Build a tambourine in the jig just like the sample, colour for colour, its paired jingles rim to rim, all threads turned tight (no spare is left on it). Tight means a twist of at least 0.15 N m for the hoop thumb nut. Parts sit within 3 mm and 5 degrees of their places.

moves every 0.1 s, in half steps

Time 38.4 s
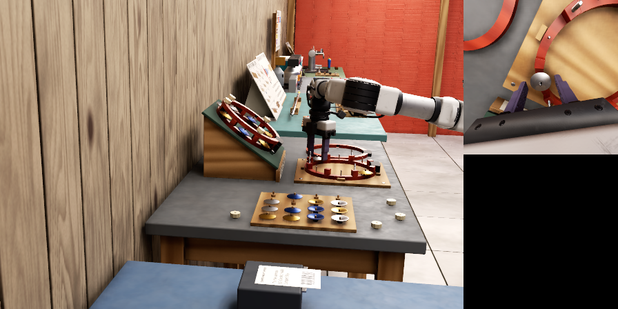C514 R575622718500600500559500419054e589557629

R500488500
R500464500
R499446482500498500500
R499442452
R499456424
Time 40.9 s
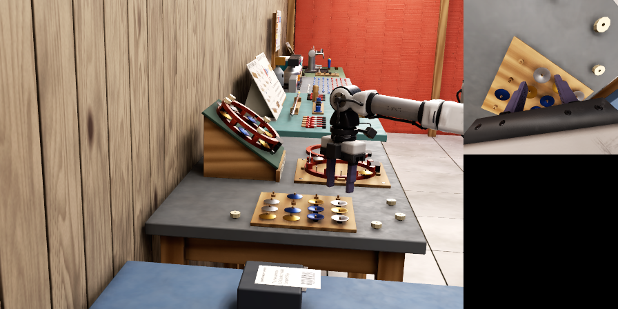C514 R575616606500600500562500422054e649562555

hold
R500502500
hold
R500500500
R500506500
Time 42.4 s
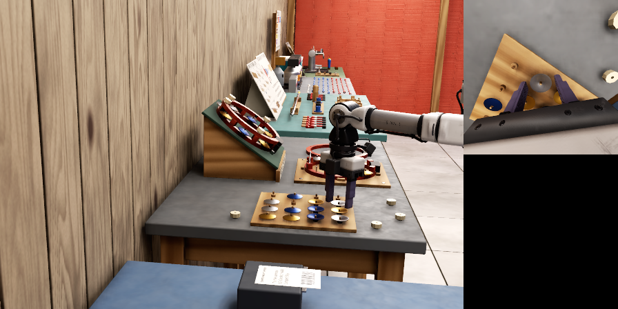C514 R575625606500600500563500422054e649567555

hold
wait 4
R500500500500500500495
hold
hold
R500484500
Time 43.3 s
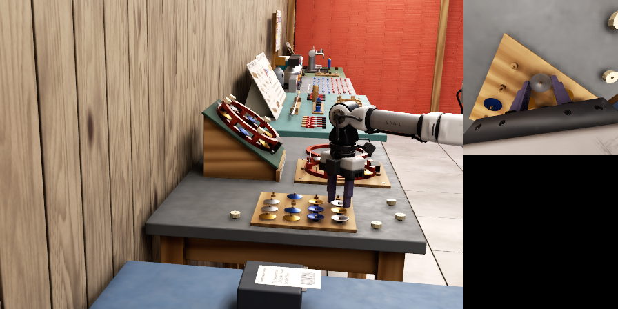C514 R574625606500600500563500422041e649567555

R500466502
R501444510500494500500
R498434524502486500500
R494446555500482498500
R492468585500482498500
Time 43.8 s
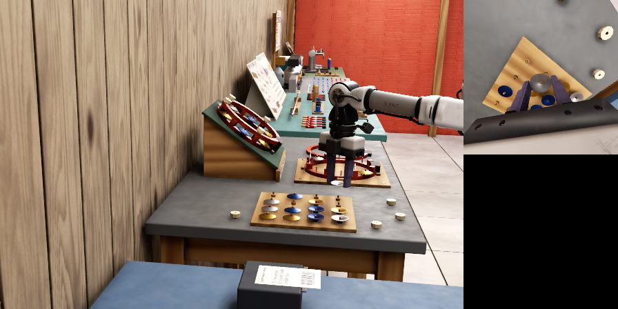C514 R574612611500600500570500428041e646559557

R491486599500482500500
R491496603502482500500
R489500603502482500500
R489500603502482500500
R489500603502482500500
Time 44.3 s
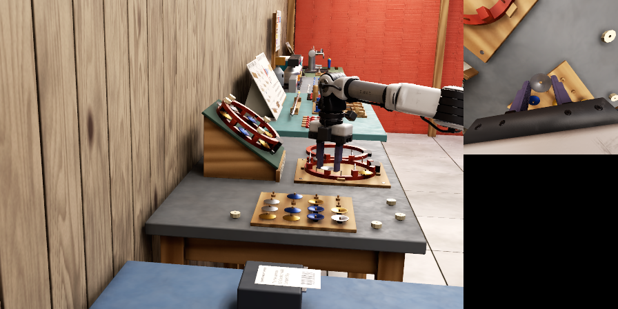C514 R571610639500600500581500441041e627554568

R489500603500484500500
R491500603500484500500
R491500601502482502500
R489500601502482502500
R489500603500482500500
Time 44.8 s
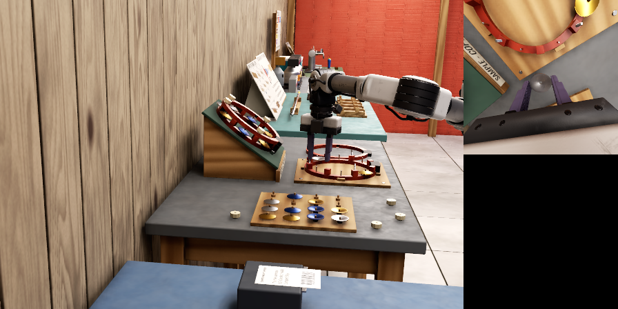C514 R568610663500600500589500454041e609551586

R491500603500482500500
R491498603502482500500
R491500601502482500500
R491504597500482500500
R491520577500484502500
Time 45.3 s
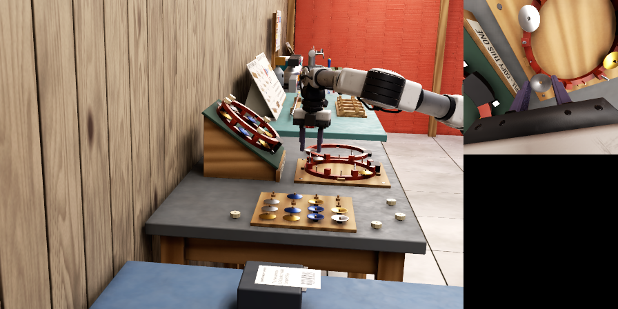C514 R565610694501600499596499471041e596549609

R494538551502484502500
R498538524502482500500
R498528506500482500500
R500514500
hold
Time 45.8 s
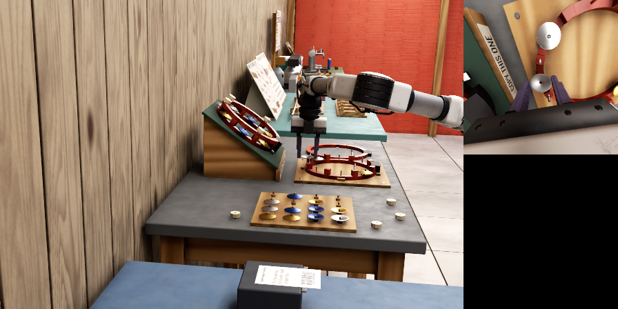C514 R564618700500600500599500485041e593552615

hold
R500500500
hold
R502504500
R502506502
R500508502
R500510500
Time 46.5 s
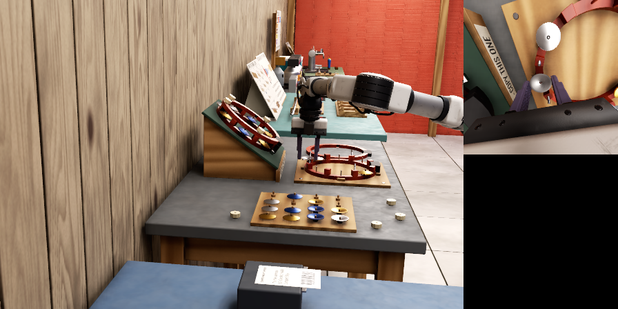C514 R565619701500600500599500485041e592552615

R500514500
R500516500
R500516500
R500514500
R500508500
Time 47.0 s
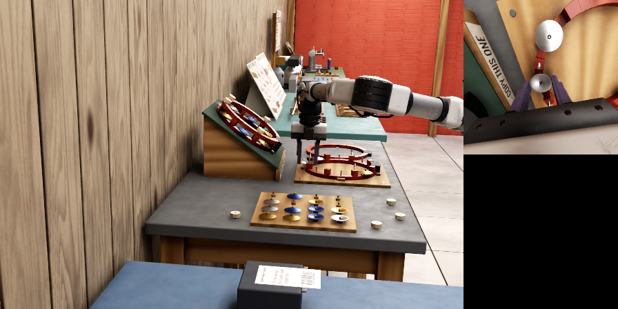C514 R565623701500600500599500485041e592554615

hold
hold
R500500500500498500513
hold
hold
hold
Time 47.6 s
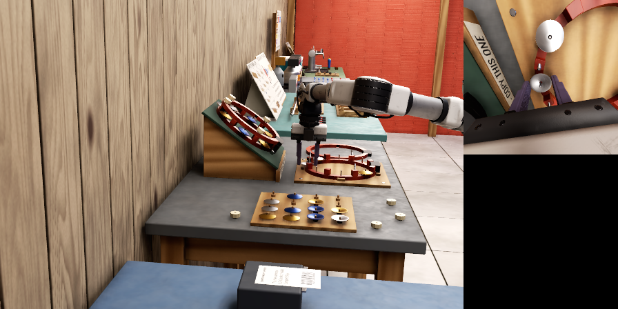C514 R565624701500600500599500485049e592555615

hold
hold
R500496498
R500476498
R498454496
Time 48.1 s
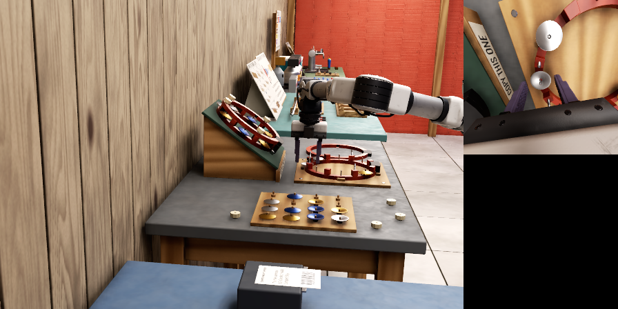C514 R565620700500600500599500485054e592554615

R490440477
R483438453
R473460426
R465486408
R461500401
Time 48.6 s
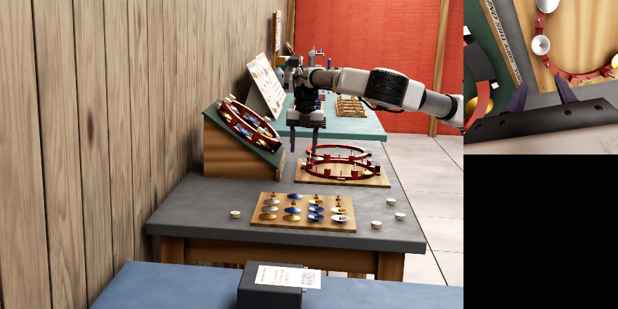C514 R559610686500600500599500486054e598549604

R461502401
R463502400
R463500400
R461500399
R461500399
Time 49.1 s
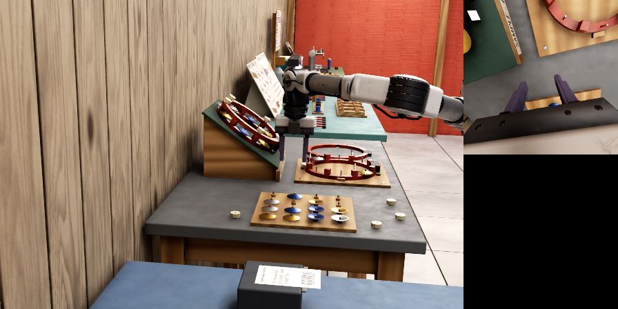C514 R548610656500600500599500485054e606551589

R463500400
R463500400
R461500401
R461502401
R463502400
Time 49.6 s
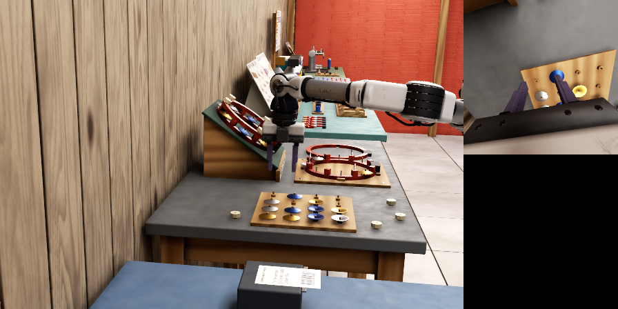C514 R538610629500600500599500485054e613553580

R463504402
R468522416
R475540436
R485546461
R493538484
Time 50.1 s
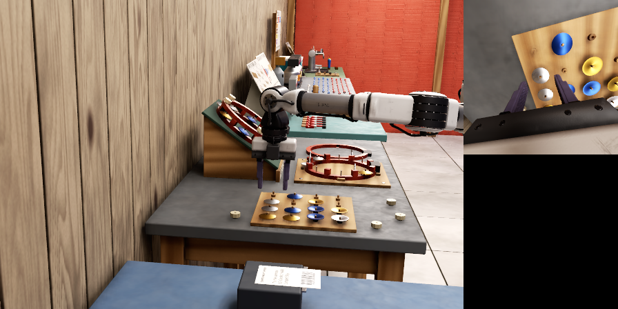C514 R532618612500600500599500485054e615558576

R498522496
hold
hold
hold
R500510502
R500520502
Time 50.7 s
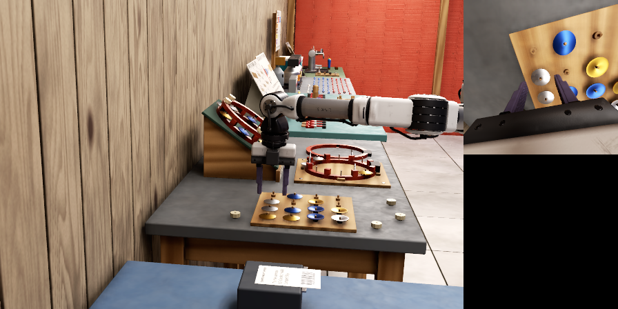C514 R532621611500600500599500485054e615560576

R498528500
R498528500
R500522500
R500514500
hold
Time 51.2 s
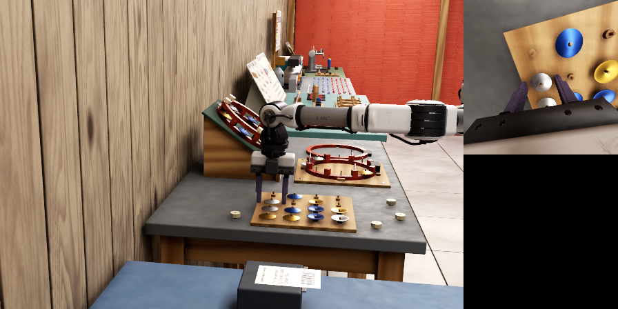C514 R531627611500600500599500485054e614563576

hold
R500500500500500500483
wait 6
R500500500500500500495
hold
hold
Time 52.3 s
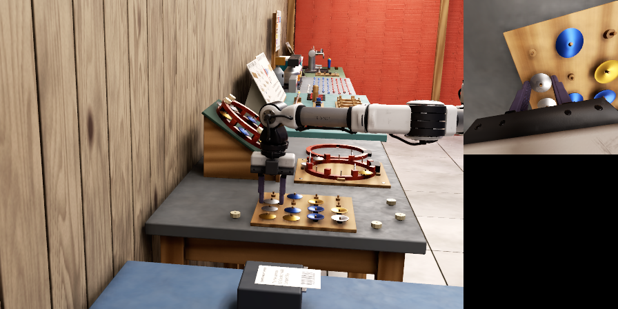C514 R531627611500600500599500485041e614563576

R500484500
R502464502
R505440508
R507428518
R517438547
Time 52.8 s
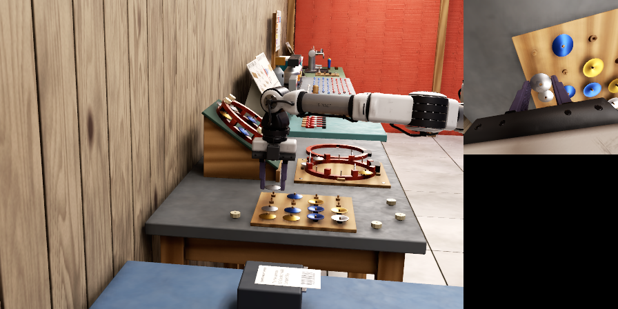C514 R532616613500600500599500485041e615557577

R528460576
R535480592
R537494596
R537500600
R537500600
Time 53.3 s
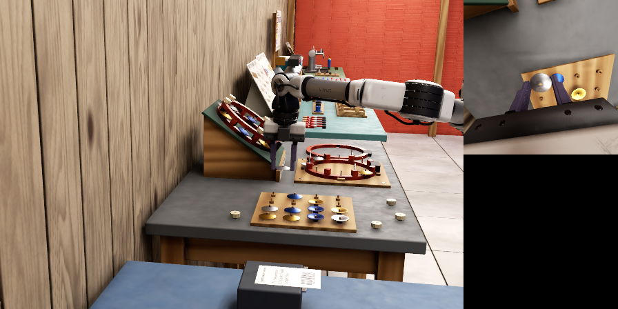C514 R541610637500600500599500486041e612553581

R539500599
R539500597
R537500600
R537500600
R537500598
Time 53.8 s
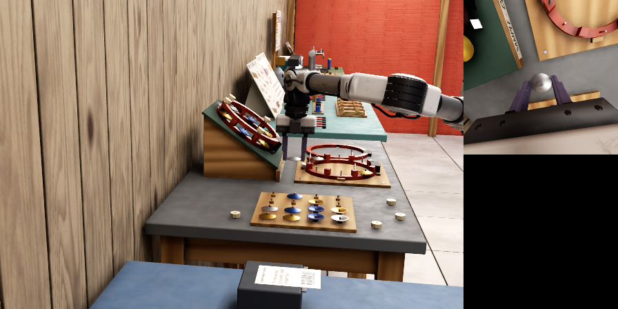C514 R551610664500600500599500486041e605550591

R537500598
R537500598
R539500599
R539502599502502500500
R537506594
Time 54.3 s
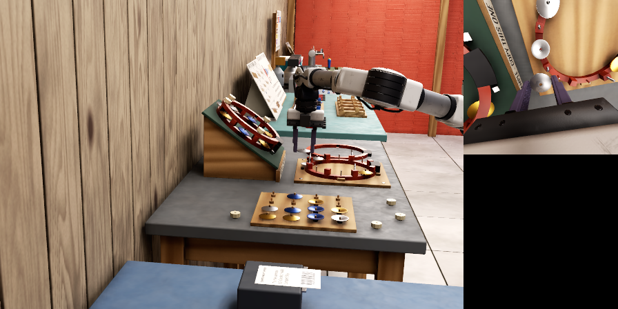C514 R561610690500600500599500485041e596549607

R525526568
R515546539
R505546516
R500532506
R500516500
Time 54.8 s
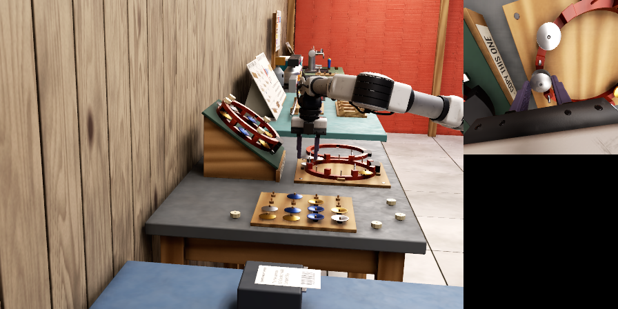C514 R565619701500600500599500485041e592552615

hold
hold
hold
R500502500
R500506500
R500512500
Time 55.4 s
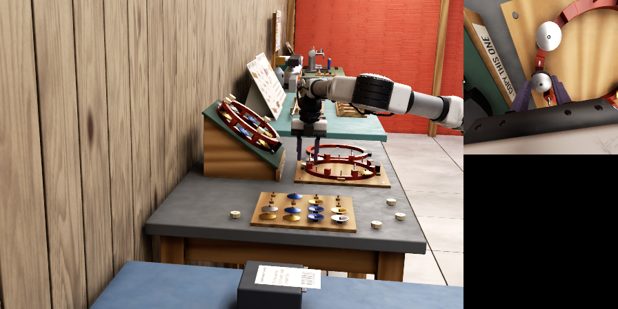C514 R565621701500600500599500485041e592553615

R500514500
hold
R500504500
hold
R500500500
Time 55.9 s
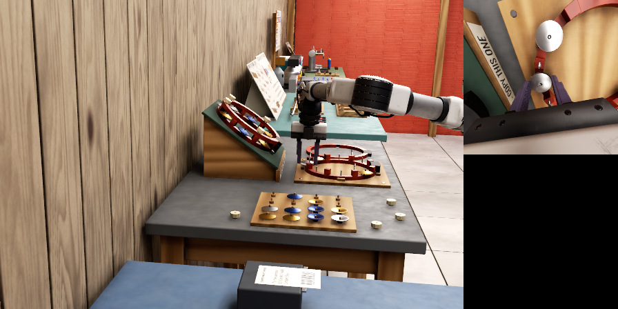C514 R565623701500600500599500485041e592554615

hold
hold
R500500500500500500513
hold
hold
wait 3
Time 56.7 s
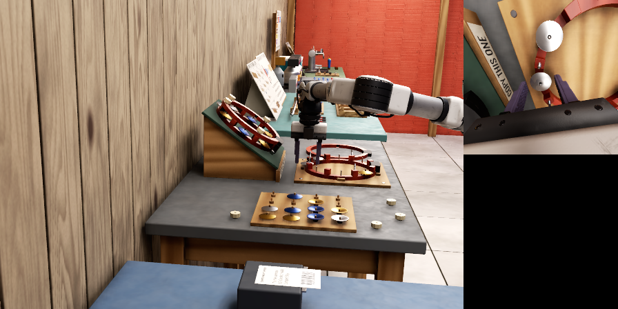C514 R565623701500600500599500485054e592554615

R500488500
R500466500
R499448484500494500500
R499442458500486500500
R497454432500482500500
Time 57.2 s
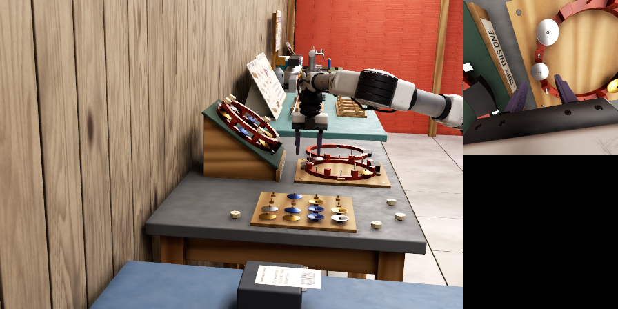C514 R565613697500600500599500490054e595549611

R496478412500480500500
R495496400500478500500
R493500398500478498500
R493500398500480498500
R495502398500480500500
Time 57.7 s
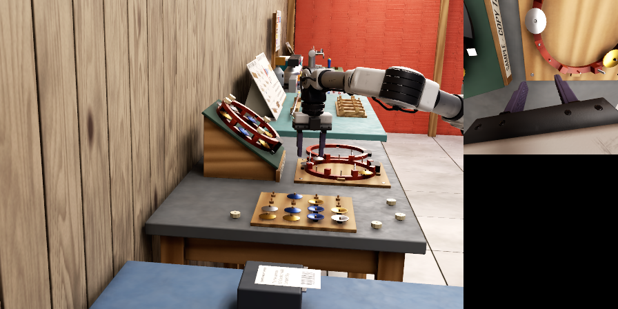C514 R563610671500600501600500509054e606547591

R495502398498480500500
R495500396498478500500
R495500398500478500500
R493500398500480500500
R493500398500480500500
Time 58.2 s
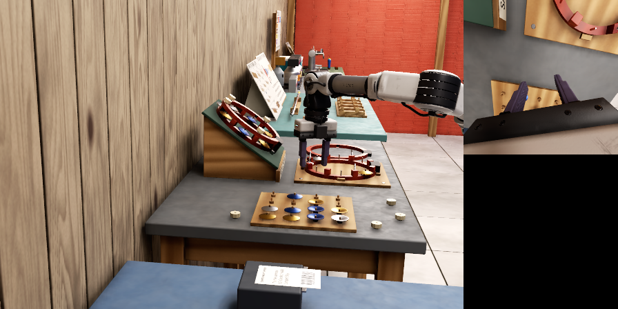C514 R562610643500600501596500528054e621547575

R493500398500480500500
R495500398498480500500
R495500396498478498500
R495508404500478498500
R494524416500480500500
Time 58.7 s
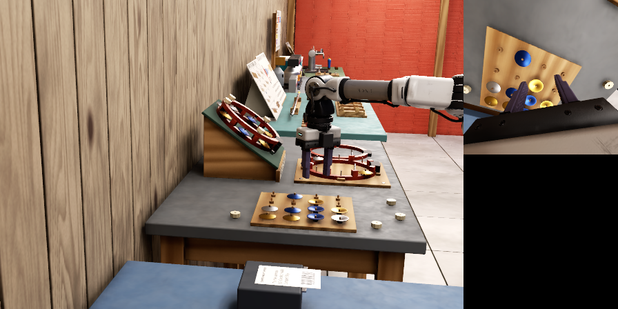C514 R561611616500600501588500547054e635548565

R496534440498480500500
R498536468500478500500
R499528490500484500500
R500514498
hold
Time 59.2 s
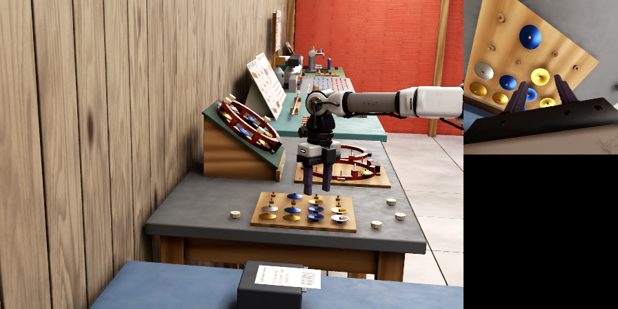C514 R560618607500600500581500559054e638551562

hold
R500510500
R500520498
R500528500500498500500
R498528500
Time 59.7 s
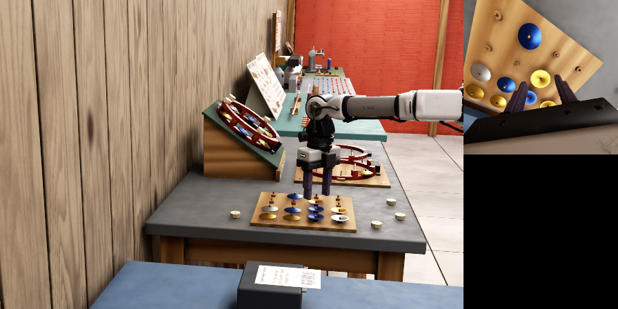C514 R560622607500600500580500559054e638553562

R498522500
R500514498
hold
R500502500
R500500500500500500483
hold
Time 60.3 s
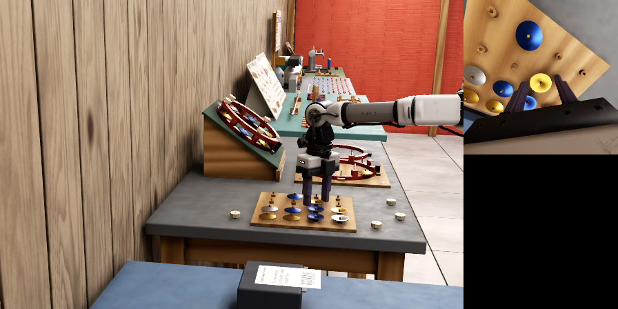C514 R560625607500600500580500560054e637555562

hold
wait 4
R500500500500500500495
hold
hold
R500484500
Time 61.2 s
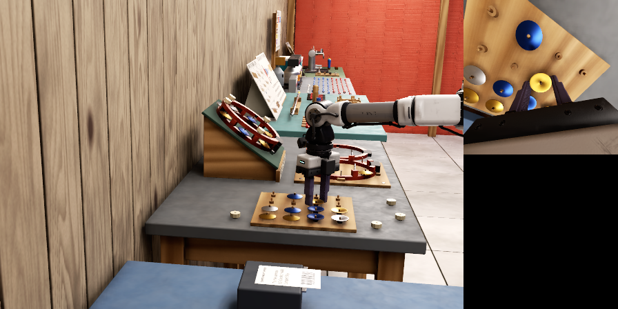C514 R560625607500600500580500560041e637555562

R500466502
R503444512
R504432526
R508446556
R512468583
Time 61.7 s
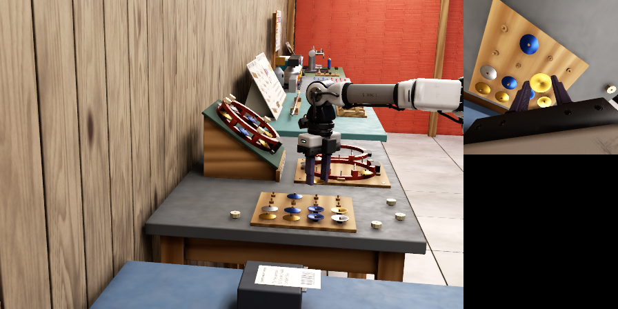C514 R561612613500600500580500560041e636548564

R513486599
R513496603
R516500605
R515500603
R515500603
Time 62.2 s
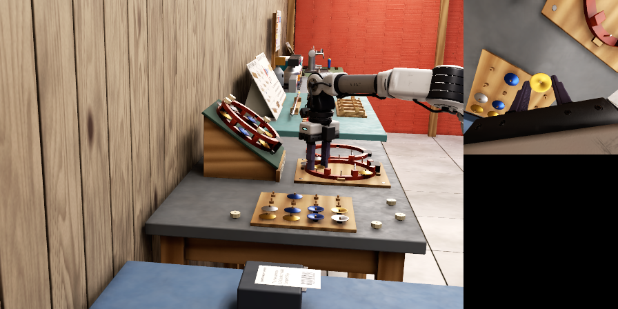C514 R565610641500600499580500560041e624544574

R513502603e445500548
R513502603e444506552
R513500603e440524552
R515498603e440526556
R513502599
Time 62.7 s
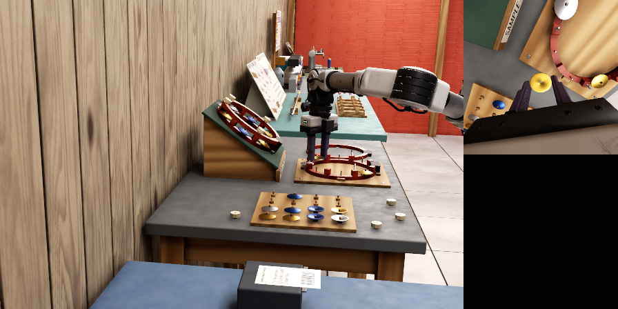C514 R568610669500600500580500560041e608547588

R510520578
R508538552
R504538526
R501528508
R500516500
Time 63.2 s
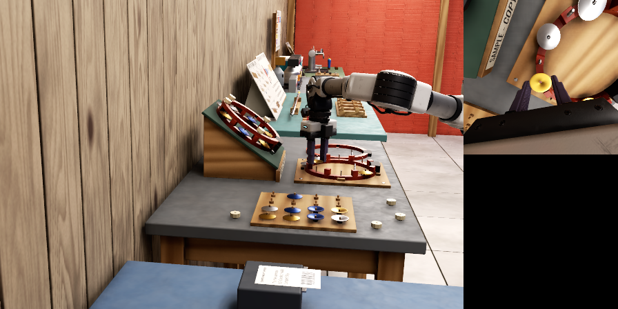C514 R570617681500600499580500560041e601549597

hold
hold
R500498500
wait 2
R500502500
R500506500
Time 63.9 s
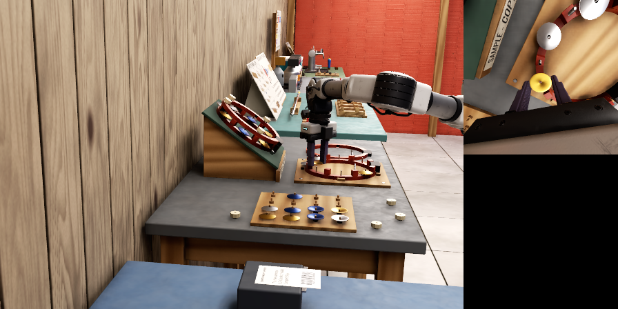C514 R570618681500600500580500560041e601550597

R500510500
R500512500
R500514500
R500516500
R500516500
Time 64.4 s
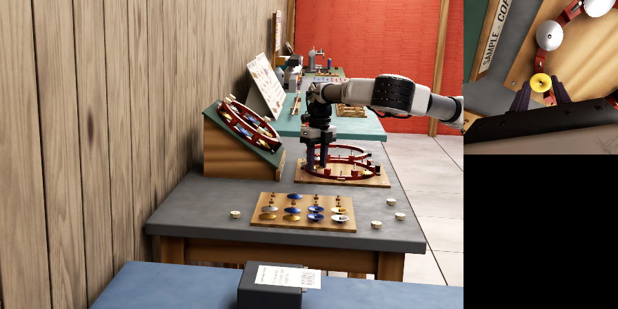C514 R570622681500600499580500560041e600551597

R500514500
hold
R500502500
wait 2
R500500500502500500513
hold
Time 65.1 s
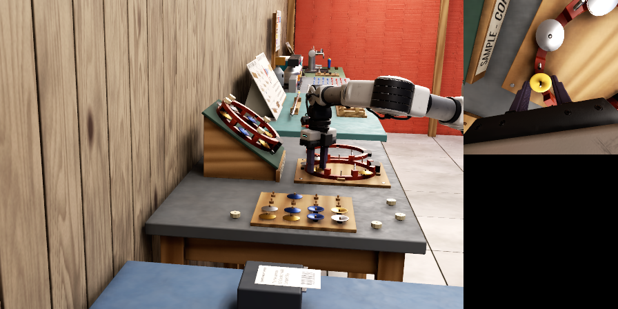C514 R570624681500600500580500560041e600552597

hold
hold
hold
hold
R500488500
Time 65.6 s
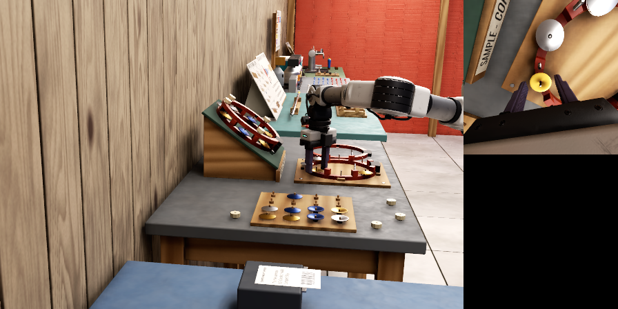C514 R570624681500600500580500560054e600553597

R500466500
R497446486
R489436465
R481448437
R476474416
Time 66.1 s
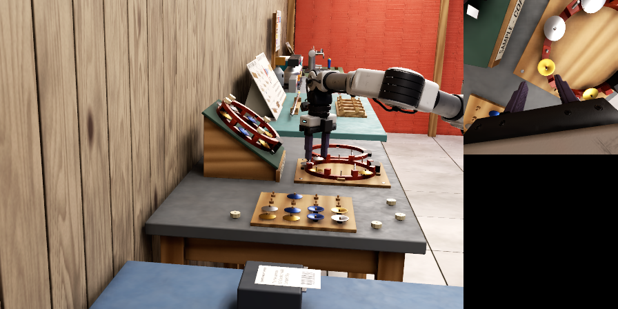C514 R568612676500600501580500560054e605547592

R473494402498500500500
R471502400
R471502400
R471500398
R471500398
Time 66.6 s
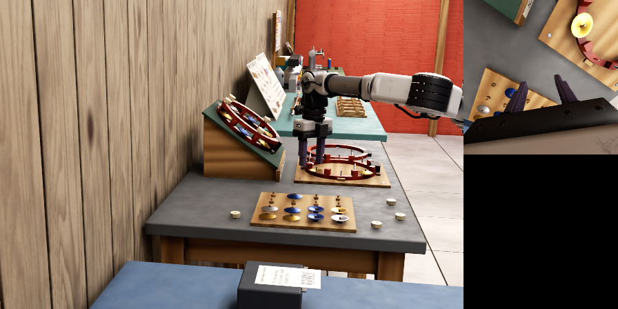C514 R561610650500600500580500560054e617549577

R471500400
R471500400
R471500400
R473500400
R473500400
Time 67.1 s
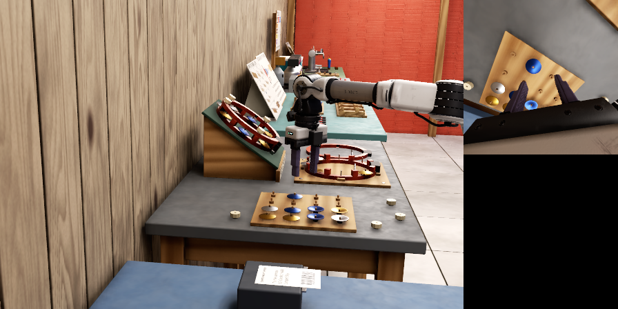C514 R553610620500600500580500560054e627552568

R471500400
R471500400
R471502400
R471502400
R473514410
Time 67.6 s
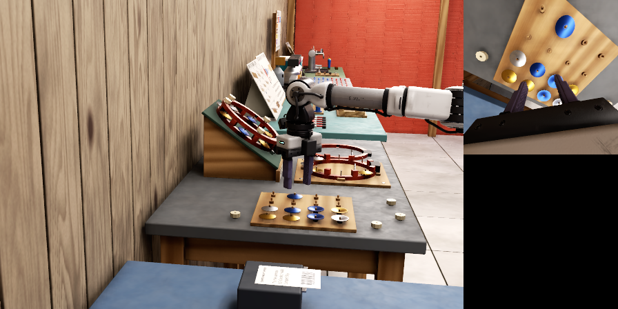C514 R545610593500600501580499560054e631554565

R479532425
R484544449
R492544474
R497530492
R500512498
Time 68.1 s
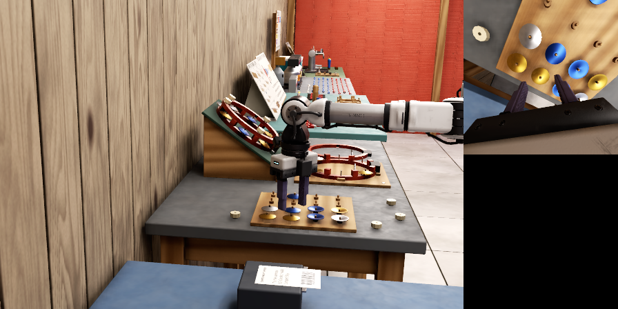C514 R542620581500600500580499560054e631560564

R500502500
hold
hold
R500510500
R500520500
R498528500
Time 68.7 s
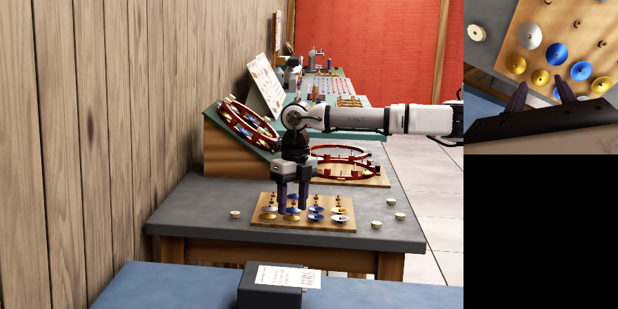C514 R542623581500600500580500560054e631561564

R498528500
R500520502
R500512502
R500506500
hold
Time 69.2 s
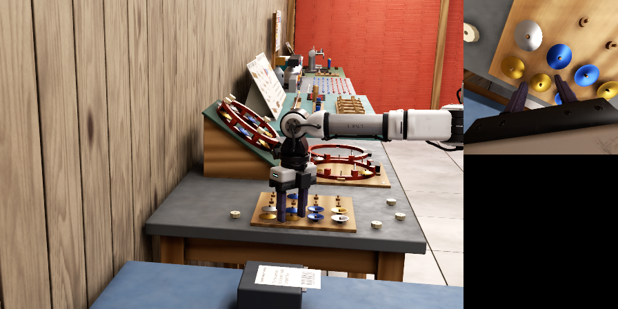C514 R542627581500600500580500560054e630563564

R500500500500500500483
R500500500
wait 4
R500500500500500500495
hold
hold
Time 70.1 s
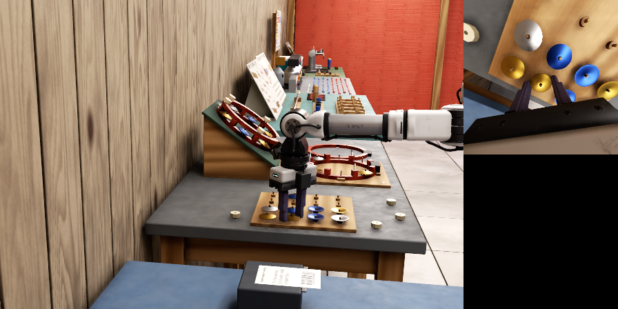C514 R542627581500600500580500560041e630563564

R500484500
R500466500
R502442506
R505430518
R513438547
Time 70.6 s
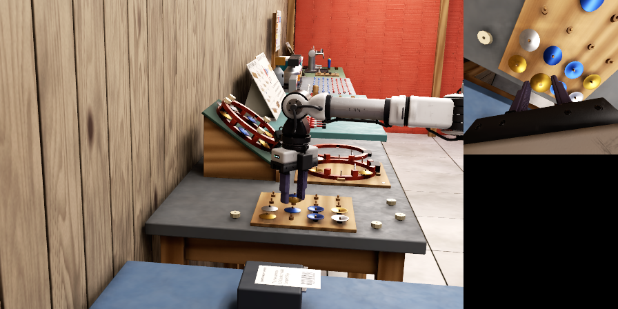C514 R542614584500600500580500560041e631558564

R521458575
R527480592
R527494598
R527500600
R529500600e483500511
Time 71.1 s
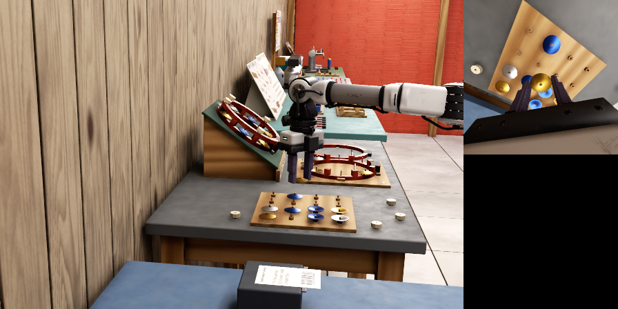C514 R549610609500600500580500560041e630553566

R529500600e479496516
R529500600e475492520
R529500598
R527500600
R527500600
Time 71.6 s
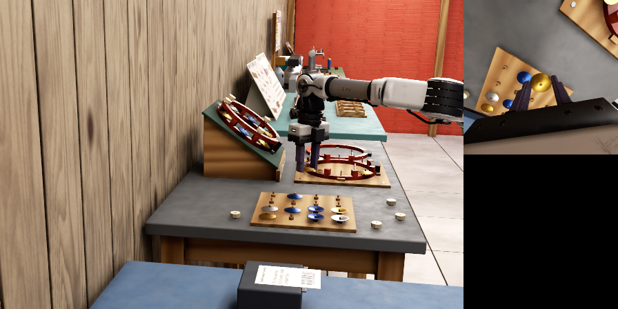C514 R556610633500600500580500560041e623551572

R529500598
R529500598
R527500600
R527500600
R529500600
